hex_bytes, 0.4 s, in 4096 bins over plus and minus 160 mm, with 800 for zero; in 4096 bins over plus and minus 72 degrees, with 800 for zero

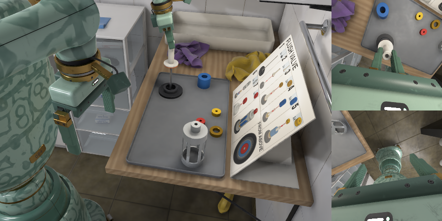R -136 380 395, 0 100 0, -38 0 -93, 110. L 22 486 921, 24 97 2, 1 1 -100, 21. Base. Camera 1503, 0 65 76, 100 0 0

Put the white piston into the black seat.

80080080080080080000071880BB9D800800800FF4800800800
